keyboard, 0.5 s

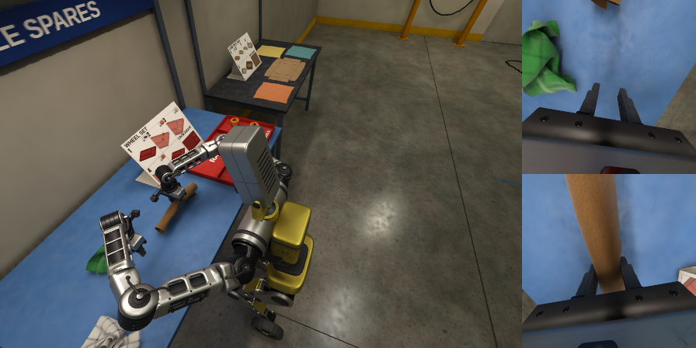R -397 941 670, 0 100 0, -93 0 37, 37. L -467 873 401, 0 100 1, 93 0 -37, 33. Base. Camera 1005, 0 74 68, 100 0 0

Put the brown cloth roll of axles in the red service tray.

R> d25 r26 w27 q1 x9
